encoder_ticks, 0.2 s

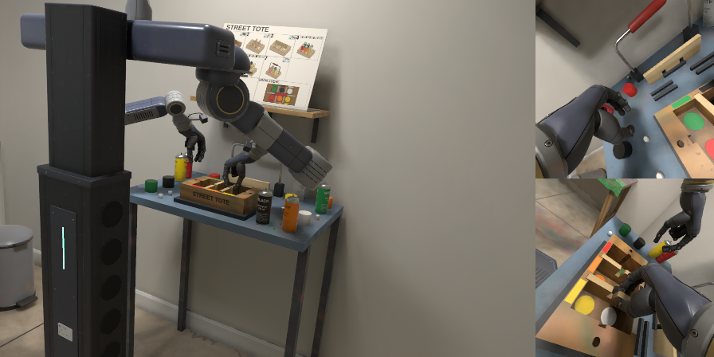R joints 39 57 -81 86 84 -70 -49, 460 -51 69, 0 1 -100, 2 100 1, 7, tips 15 36 124, 24 58 126, 7 59 125, -10 43 55, -22 42 51. L joints 46 57 -80 107 31 -84 50, 509 152 124, 0 0 -100, -100 0 0, 26, tips 15 -26 124, 24 -67 125, 7 -67 126, -10 -41 66, -21 -40 60. Torso joints 598. Base. Camera -727 -706 460, 88 39 -25, 43 -90 11
2490,2702,1129,3031,3009,1256,1486,7,15,36,124,24,58,126,7,59,125,-10,43,55,-22,42,51,2575,2692,1141,3270,2399,1089,2617,26,15,-26,124,24,-67,125,7,-67,126,-10,-41,66,-21,-40,60,598,0,0,2048

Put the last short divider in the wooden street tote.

2492,2694,1126,3027,3004,1260,1480,10,15,34,124,24,60,126,6,61,125,-10,44,55,-21,42,51,2575,2692,1141,3270,2399,1089,2617,27,15,-26,124,24,-68,125,7,-68,126,-10,-40,65,-21,-39,59,598,0,0,2048
